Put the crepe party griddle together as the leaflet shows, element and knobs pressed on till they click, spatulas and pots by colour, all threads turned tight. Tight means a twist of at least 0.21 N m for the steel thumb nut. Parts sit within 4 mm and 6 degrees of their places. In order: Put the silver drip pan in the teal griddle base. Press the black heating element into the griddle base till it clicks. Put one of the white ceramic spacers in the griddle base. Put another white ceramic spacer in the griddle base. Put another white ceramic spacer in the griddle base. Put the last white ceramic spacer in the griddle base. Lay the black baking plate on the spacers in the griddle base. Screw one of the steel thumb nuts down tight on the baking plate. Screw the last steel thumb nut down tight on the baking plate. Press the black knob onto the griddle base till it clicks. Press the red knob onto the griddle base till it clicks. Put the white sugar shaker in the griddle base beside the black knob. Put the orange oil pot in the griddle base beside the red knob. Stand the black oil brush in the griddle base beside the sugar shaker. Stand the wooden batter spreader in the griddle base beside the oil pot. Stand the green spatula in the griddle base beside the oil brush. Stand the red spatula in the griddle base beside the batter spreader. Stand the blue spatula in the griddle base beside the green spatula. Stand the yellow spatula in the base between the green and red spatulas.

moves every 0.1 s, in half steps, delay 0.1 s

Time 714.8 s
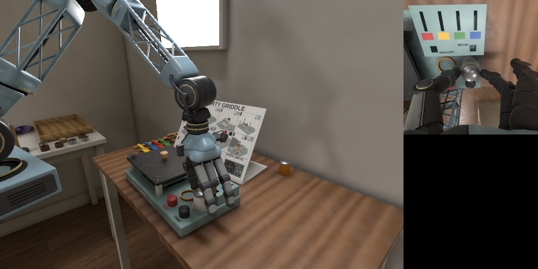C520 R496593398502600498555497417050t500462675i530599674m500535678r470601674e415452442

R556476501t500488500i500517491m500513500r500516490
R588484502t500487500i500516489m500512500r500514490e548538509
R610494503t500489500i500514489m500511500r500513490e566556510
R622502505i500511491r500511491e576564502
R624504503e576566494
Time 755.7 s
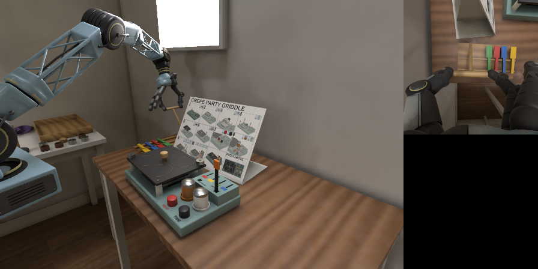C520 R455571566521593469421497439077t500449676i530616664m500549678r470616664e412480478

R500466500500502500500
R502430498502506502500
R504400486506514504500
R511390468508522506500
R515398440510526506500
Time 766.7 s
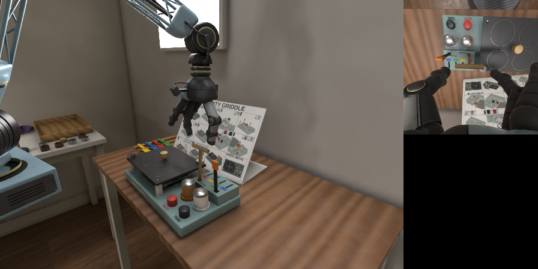C520 R496563425494600494440502580091t500441676i530625657m500556678r470625657e405435399

R500502500
hold
hold
R500516500
R500532500498500502500
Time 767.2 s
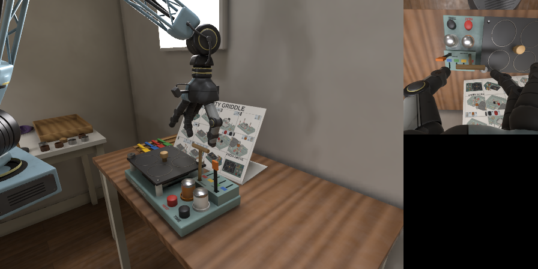C520 R496563425494600493440502580091t500441676i530625657m500556678r470625657e406435400

R500538500
R500534500
R498522500
R500514500
R500508500
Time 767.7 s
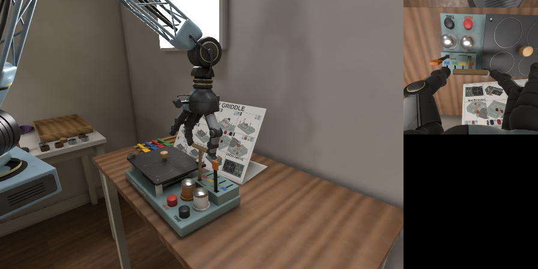C520 R496572425493599492440502580091t500441676i530625657m500556678r470625657e410437400

hold
hold
Rt500502500m500498500
Rt500505500m500495500
hold
Rt500504500m500495500
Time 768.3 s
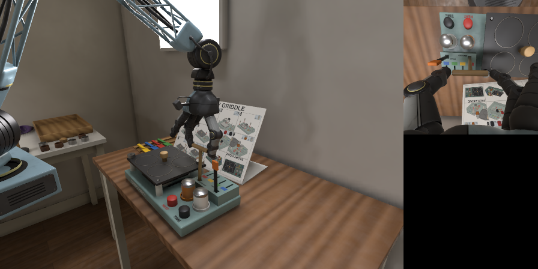C520 R496572425493599492440502580084t500445676i530625657m500552678r470625657e410438400

Rt500504500m500495500
Rt500504500m500495500
Rt500504500m500495500
Rt500500499m500499500
Rt500501500i500497502m500497500r500499501
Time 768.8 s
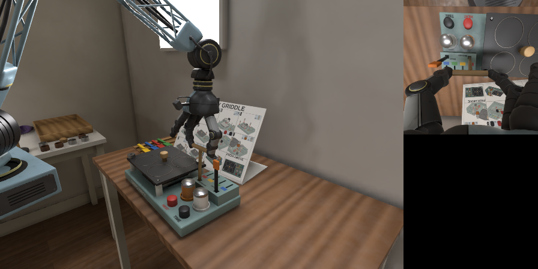C520 R496572425493599492440502580078t500448676i530625657m500548678r470625657e410438400

Ri500495505r500497502
Rt500502500i500495505r500496503
R498496498502500500500i500495504r500497503
R496492494504500498500t500503500i500498502r500495504
R494492490508500494500r500495504
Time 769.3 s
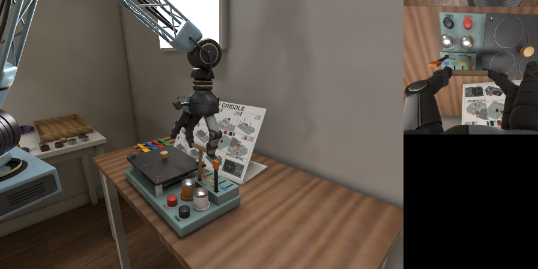C520 R495572424494600494440501580077t500447676i530618663m500548678r470620661e409437400

R494494486510498494500i500498501m500497500r500496503
R494494488510498494500i500499500r500498502
R496498492508500496500
R496500496
R498500496502500500500t500502500r500502498
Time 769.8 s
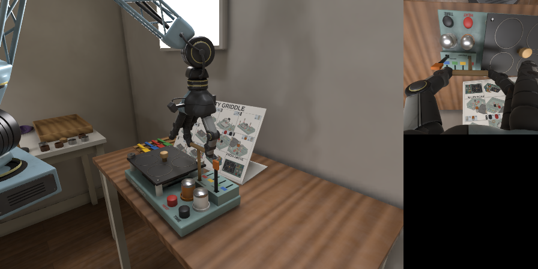C520 R494571422498600501439498579077t500448676i530613666m500548678r470616664e405435396

hold
hold
Ri500506495r500499501
hold
hold
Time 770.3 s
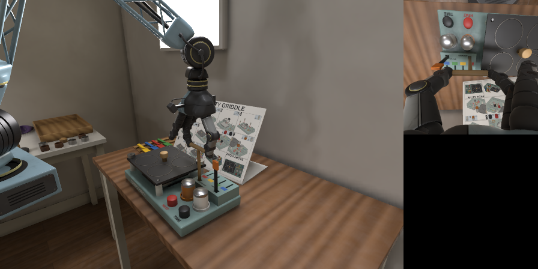C520 R494571422498600502439498579077t500448676i530614666m500548678r470617663e404435396

Rr500500499
Rr500502498
Rr500502499
Rr500499501
hold
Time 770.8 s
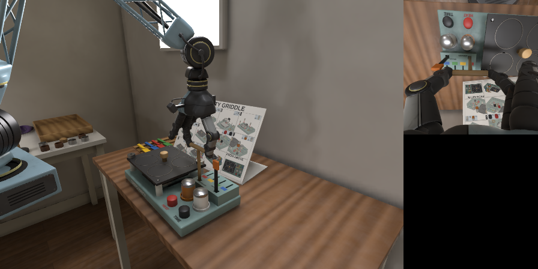C520 R494571422498600502439498579077t500448676i530615666m500548678r470617664e404435396

Rr500500499
R500502500
R500504500
R500506500
R500504500
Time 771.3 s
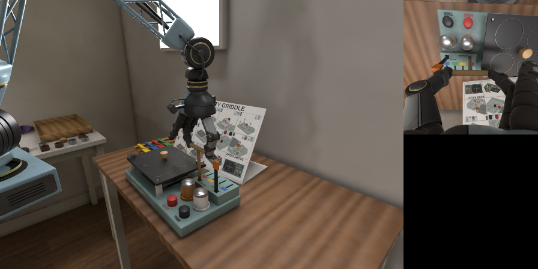C520 R494572422498600502439498579077t500448676i530615666m500548678r470613666e405435396

hold
hold
Rt500501500i500503498m500498500r500504497
R500498500t500501500i500501500m500499500r500501499
Rt500499500m500501500r500501500
R500498500
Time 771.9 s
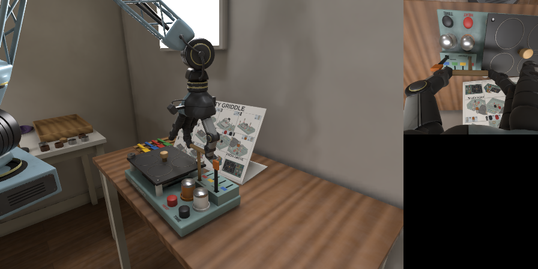C520 R494572422498600502439498579078t500448676i530616665m500549678r470613667e405435396

R500496500t500498500m500501500r500501499
R500492500t500498500m500502500r500500501
R500484500t500495500m500504500r500497502
R498476504t500496500i500503498m500505500r500502498
R489466522500498500500t500498500i500507495r500507495
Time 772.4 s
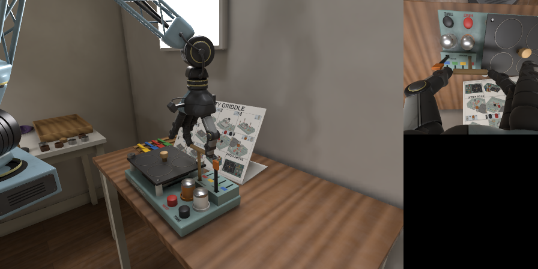C520 R494568422498600502439498579085t500444676i530614666m500552678r470608670e403434396

R481462546500494500500r500515489
R466468575500486500500i500507494
R460480591500482500500i500505495r500509492
R473490561500488500500i500505496r500505495
R491496522i500505496r500503497
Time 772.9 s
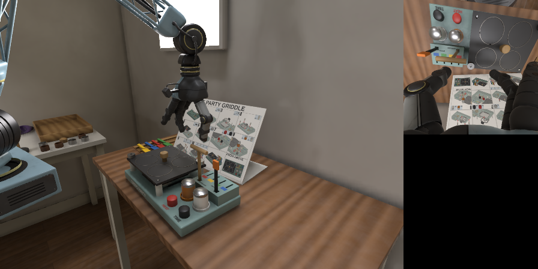C520 R487562439498600501431498573088t500443676i530620661m500554678r470622659e397432400

Rr500502498
Ri500503497
hold
hold
hold
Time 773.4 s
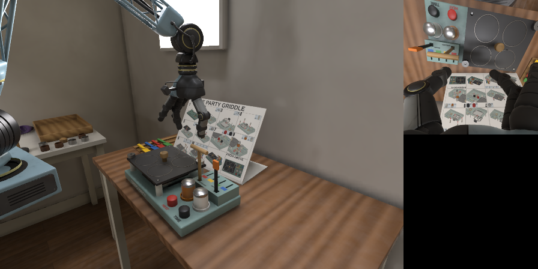C520 R486561439498600502431498572088t500443676i530624657m500554678r470624657e397432400

hold
hold
hold
hold
R479498548500486500500t500502500m500498500
